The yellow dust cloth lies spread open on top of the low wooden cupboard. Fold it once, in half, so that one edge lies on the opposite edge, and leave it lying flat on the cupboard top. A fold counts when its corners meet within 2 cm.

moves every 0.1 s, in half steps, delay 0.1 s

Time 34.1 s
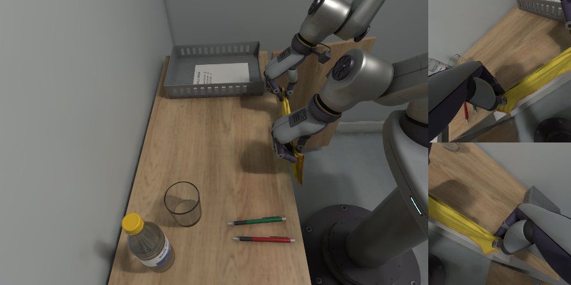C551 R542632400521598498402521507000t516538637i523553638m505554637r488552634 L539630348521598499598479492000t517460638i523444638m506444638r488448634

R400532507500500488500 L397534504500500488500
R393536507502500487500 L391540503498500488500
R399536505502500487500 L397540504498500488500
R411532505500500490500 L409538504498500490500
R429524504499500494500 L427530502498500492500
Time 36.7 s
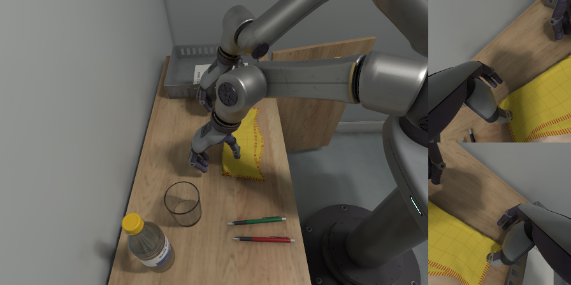C551 R498637402526596498404526507071t516508637i527596637m505595638r484596634 L495635350526596498596474493071t517492637i527405638m506404638r484405634

R510428500502500520500 L508426498502500522500
R522424498502500520500 L522424498502500520500
R530430498502500520500 L532432498501500518500
R536448499501500516500 L536446499501500516500
R536464499500500512500 L536462499500500512500
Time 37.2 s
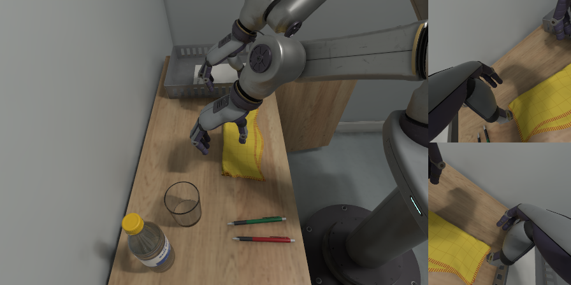C551 R502619402508600500401508508070t517508637i526594638m506595638r484596634 L499616349508600500599492492071t517492637i526406638m506405638r484405634

R524482497 L522482500
hold
R500502500 L500502500500500500500
hold
hold
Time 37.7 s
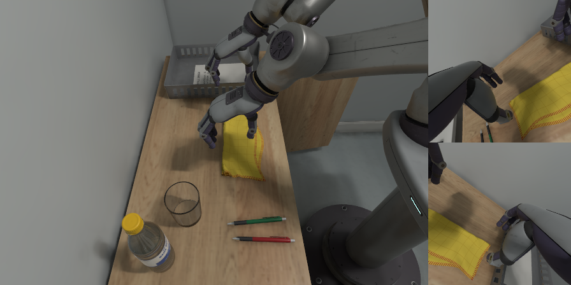C551 R506615402504600500400504508070t516508637i526594638m506595638r484595634 L503613349504600500600496492071t517492637i526406638m506405638r484405634

hold
hold
hold
hold
hold
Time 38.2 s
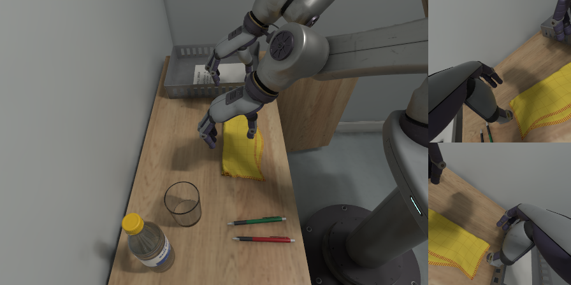C551 R506615402504600500400504508070t517508637i526594638m506595638r484595634 L503613349504600500600496492071t517492637i526406638m506405638r484405634

hold
hold
hold
hold
hold
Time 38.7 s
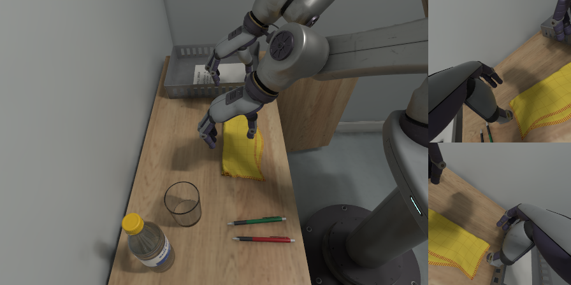C551 R506615402504600500400504508070t516508637i526594638m505595638r484595634 L503613349504600500600496492071t517492637i526406638m505405638r484405634

done
